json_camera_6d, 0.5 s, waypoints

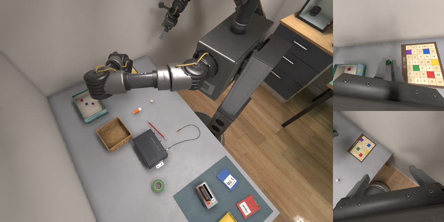R -26 -519 1101, -48 32 81, 11 -90 42, 110. L -346 -253 1105, -59 -3 81, 80 -15 58, 16. Base. Camera 969, 4 -50 -87
{"right": {"position": [-0.026, -0.519, 1.101], "rotation": [-0.868, -0.293, -0.400, 0.108, -0.899, 0.424], "gripper": 0.110}, "left": {"position": [-0.346, -0.253, 1.105], "rotation": [-0.099, -0.989, -0.114, 0.802, -0.147, 0.580], "gripper": 0.016}, "base": [0.000, 0.000, 0.000]}

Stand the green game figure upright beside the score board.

{"right": {"position": [-0.026, -0.519, 1.101], "rotation": [-0.868, -0.293, -0.401, 0.108, -0.899, 0.423], "gripper": 0.110}, "left": {"position": [-0.289, -0.280, 1.143], "rotation": [-0.209, -0.845, -0.493, 0.825, -0.423, 0.375], "gripper": 0.014}, "base": [0.000, 0.000, 0.000]}
